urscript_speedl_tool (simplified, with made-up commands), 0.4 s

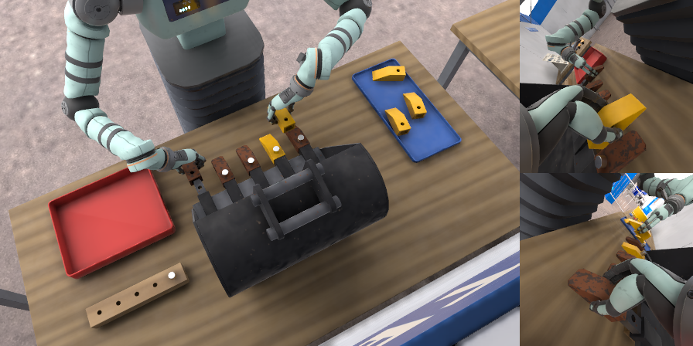R -244 986 505, 0 100 0, 90 0 45, 33, tips 13 15 105, 21 60 106, 6 61 105. L 20 926 637, 1 100 1, 90 -1 44, 33, tips 12 -15 105, 17 -60 105, 3 -61 106. Base. Camera 1051, -4 90 44, 100 4 0

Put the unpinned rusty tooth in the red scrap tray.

right: speedl(in_tool([0.033, -0.064, -0.108, 0.00, 0.00, 0.00]), a=5)
right: rq_move(198)
right: set_thumb([0.000, 0.000, 0.000])
right: set_index([0.000, 0.000, 0.000])
right: set_middle([0.000, 0.000, 0.000])
left: speedl(in_tool([0.016, -0.288, 0.005, 0.00, 0.00, 0.00]), a=5)
left: rq_move(198)
left: set_thumb([0.000, 0.000, 0.000])
left: set_index([0.000, 0.000, 0.000])
left: set_middle([0.000, 0.000, 0.000])
set_base([0.000, 0.000, 0.000])
